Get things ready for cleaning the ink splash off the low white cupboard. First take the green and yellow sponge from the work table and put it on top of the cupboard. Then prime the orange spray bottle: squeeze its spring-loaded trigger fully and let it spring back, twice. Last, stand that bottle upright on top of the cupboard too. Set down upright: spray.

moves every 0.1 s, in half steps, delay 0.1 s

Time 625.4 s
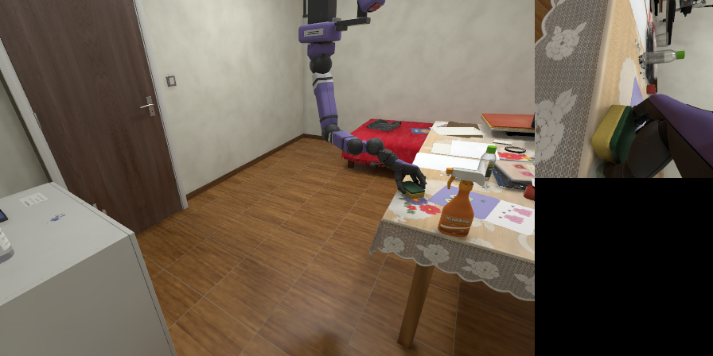C526 R643638489511574434599500516056t515511623i521583623m504581623r488581620l472582606e578599586

Rt500505499i500498500r500495500l500496501
Rt500512498i500495500m500496499
Rt501518497i500492500m500494499r500495500l500496501
Ri500492500m500494499
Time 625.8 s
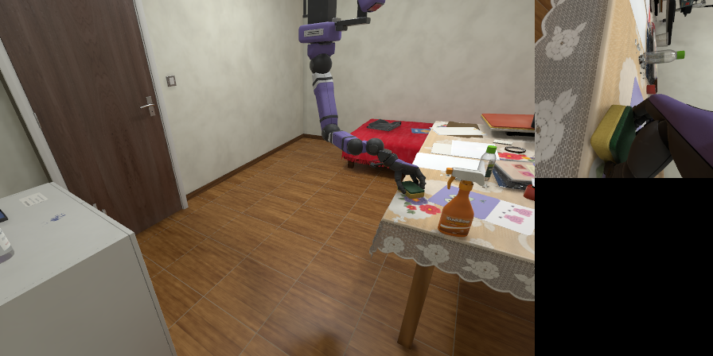C526 R643638489511574434599500516051t515514622i521581623m504580623r488578620l472578607e578599586

Rt501515497i500492499m500494499r500496499l500498500
Rl500498500
Rt500508499i500495500r500496500l500498500
Rt499506499m500496500r500495500l500497500
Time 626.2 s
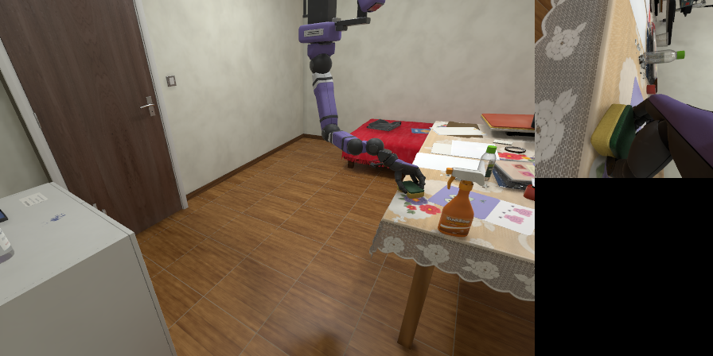C526 R643638489511574434599500516042t516520621i521577623m504576622r487575620l472575607e578599586

Rt499504500i500497500
Rt499503500i500497500
Rt499503500i500498500r500497500l500499500
R500482498m500498500
R498460499t500504500i500498500
R495432497500502500500
